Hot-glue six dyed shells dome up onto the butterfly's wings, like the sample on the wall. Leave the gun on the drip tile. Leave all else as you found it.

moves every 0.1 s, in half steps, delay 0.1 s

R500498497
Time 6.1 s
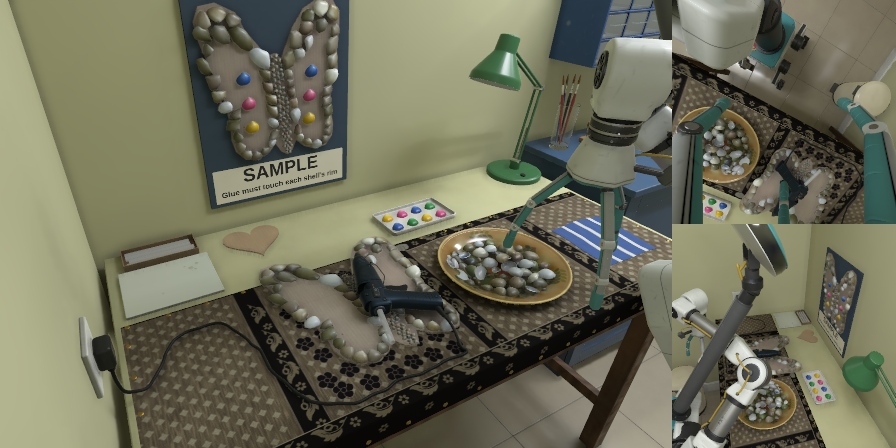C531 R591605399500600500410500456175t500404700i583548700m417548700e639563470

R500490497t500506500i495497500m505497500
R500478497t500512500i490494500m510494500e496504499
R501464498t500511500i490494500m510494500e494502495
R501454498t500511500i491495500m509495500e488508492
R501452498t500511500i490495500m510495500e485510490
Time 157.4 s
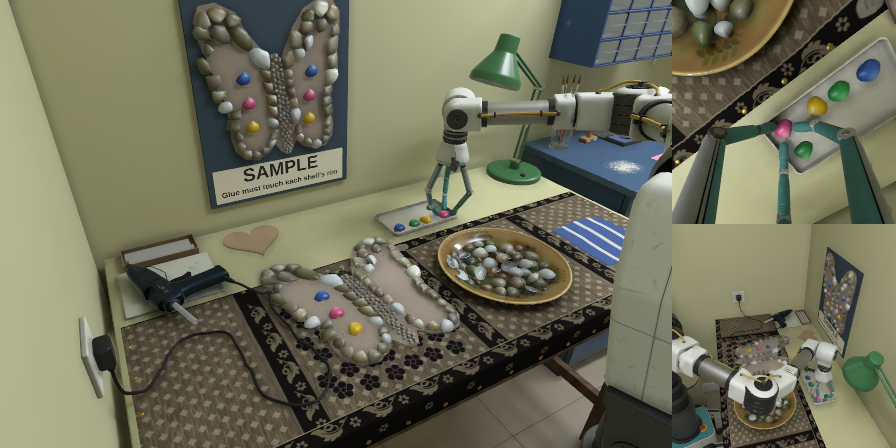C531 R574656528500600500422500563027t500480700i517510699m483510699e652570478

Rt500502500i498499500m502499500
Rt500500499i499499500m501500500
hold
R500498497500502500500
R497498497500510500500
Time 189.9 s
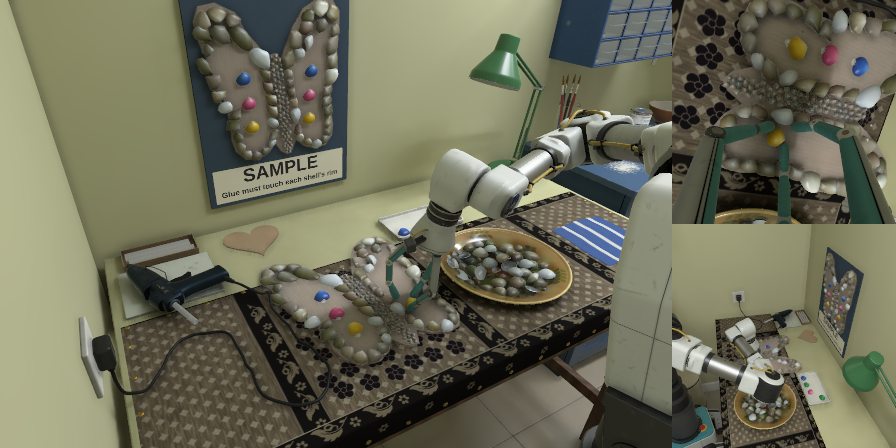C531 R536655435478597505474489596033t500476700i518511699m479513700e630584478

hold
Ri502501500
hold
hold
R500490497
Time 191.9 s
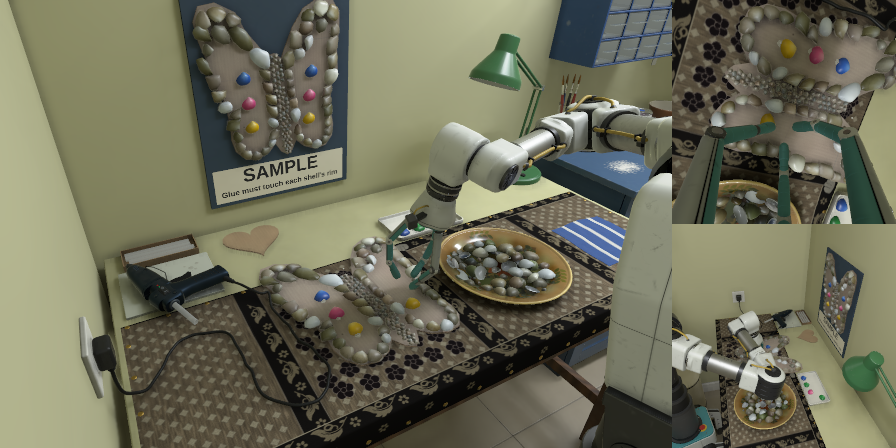C531 R537645441480598505470489595032t500478699i519511699m481511699e631578480

R513492630500474487500e544462504
R513494638500474487500e534464503
R513496641500472487500
R513496641500472487500
R513498641502472486500
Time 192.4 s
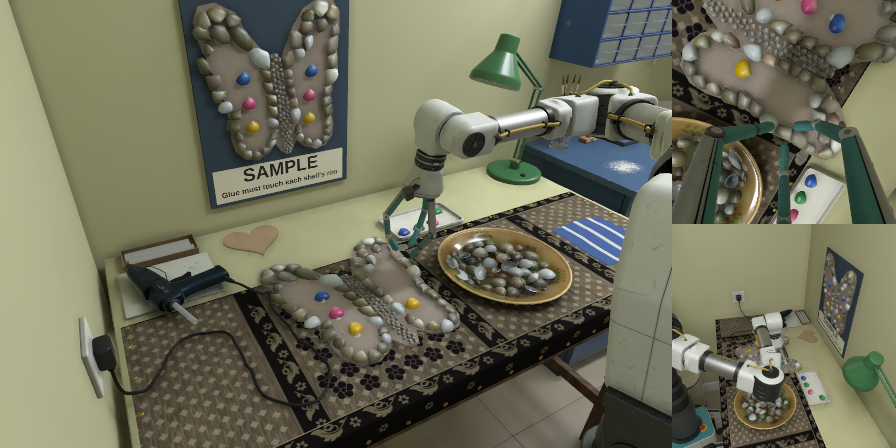C531 R540644468488599501453493588033t500477700i520511699m480512700e638571481

R513502641502474486500
R515508636500474487500
R514514625502478489500
R512518608502480491500
R509518584502486494500e477498502
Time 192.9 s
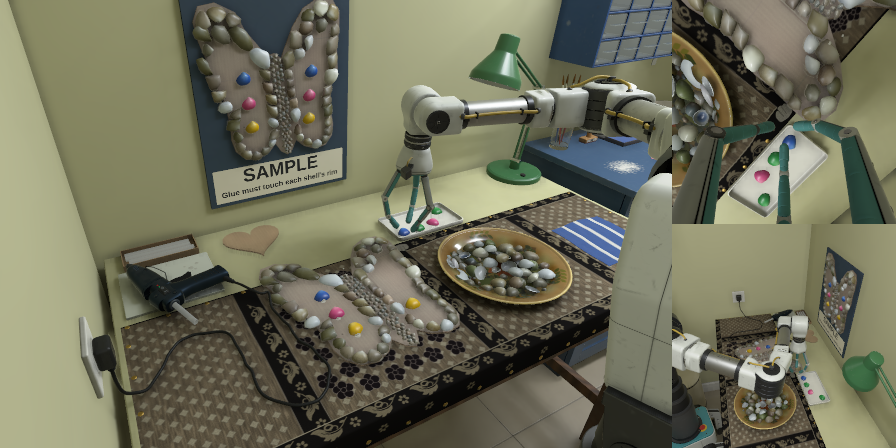C531 R543646496497600500438498578033t500477700i520511699m480512700e636569481

R506516561501490496500
R503510534
R503504515
hold
hold
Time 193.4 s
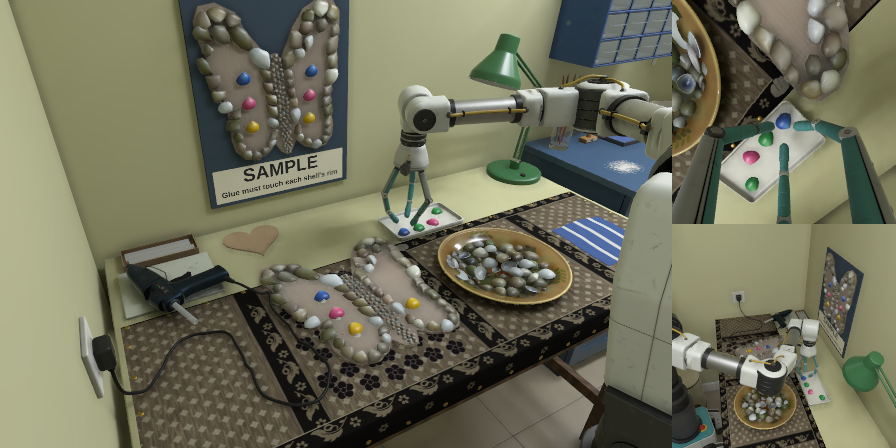C531 R544649506500600500433500574033t500477700i520511699m480512700e633568481

hold
hold
R500512497501498498500
R500524497501496498500
R500532497
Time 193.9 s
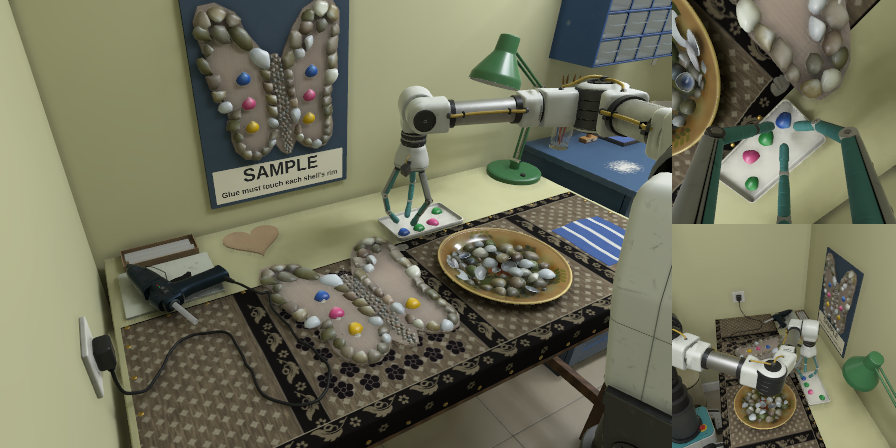C531 R544650506500600500433500574033t500477700i520511699m480512700e633569481

R500528497
R500522497
R500516497
hold
hold
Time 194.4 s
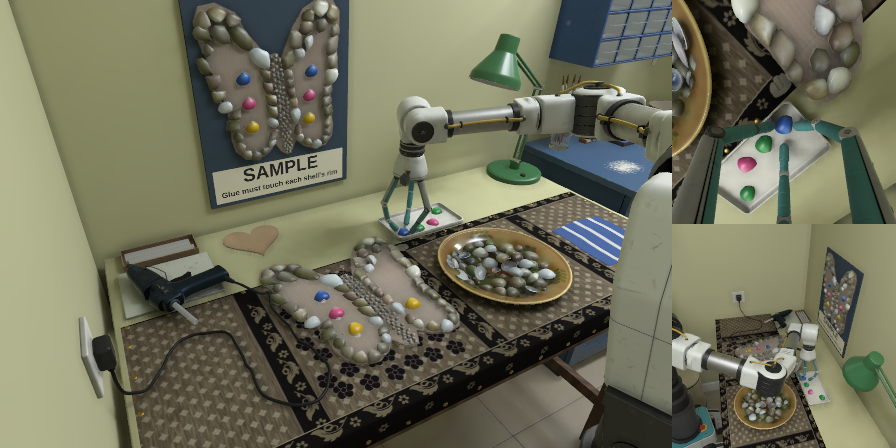C531 R544655506500600500432500573033t500477700i520511699m480512700e632571481

hold
R500498497t500503500i498499500m503498500
Rt500505500i496498500m504497500
Rt500502500i498499500m502499500
R500498497t500502500i498499500m502499500
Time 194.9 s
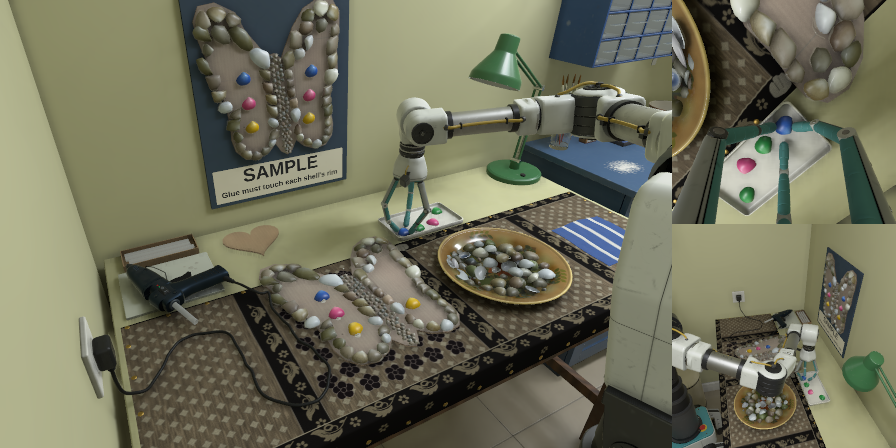C531 R544656506500600500432500573026t500481700i518510699m483510700e632571481

Rm502499499
hold
R501498498500502500500i498499500
R503498505500512500500t500502499
R505498512500522500500
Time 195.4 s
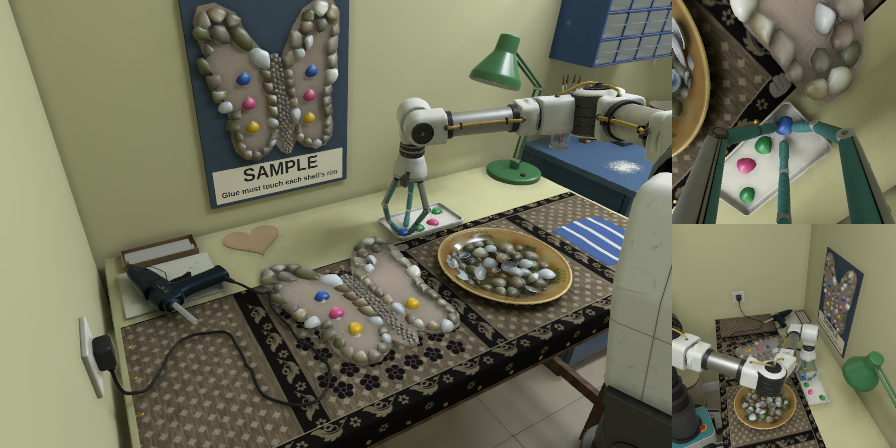C531 R544656506500600500433500574024t500481700i517510700m485509699e632571481

R506498521500534500500
R508498525500542500500i499498499
R509498526500546500500
R510498525500548500500
R512498523501548498500e500498500
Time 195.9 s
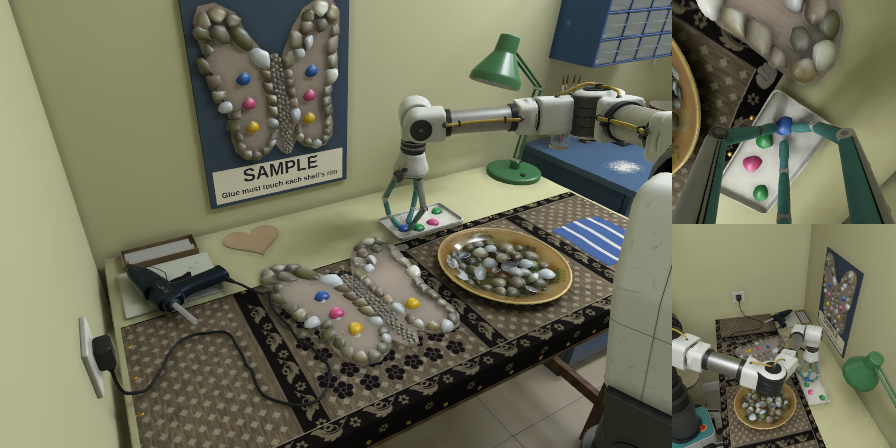C531 R546656511500600500453500588023t500482699i517510699m485509699e632572481

R513498522501548498500
R513498522501548498500
R516498519500548500500
R517498517502548501500
R518498518502548501500
